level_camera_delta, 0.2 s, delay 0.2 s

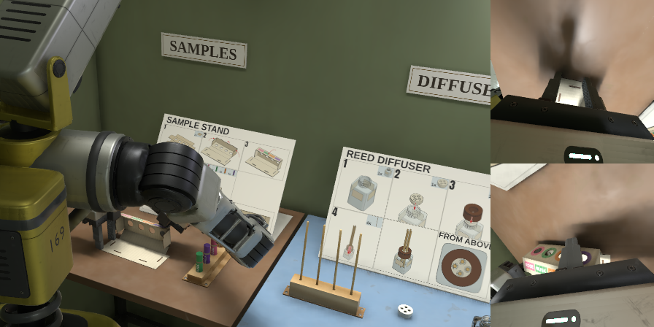R -196 750 1170, -42 88 21, 80 47 -38, 0. L -337 768 1160, 0 100 0, 43 0 90, 40. Base. Camera 782, 2 41 91, 100 -5 0

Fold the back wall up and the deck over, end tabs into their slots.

R490489479499500500501 L500511500500500500501
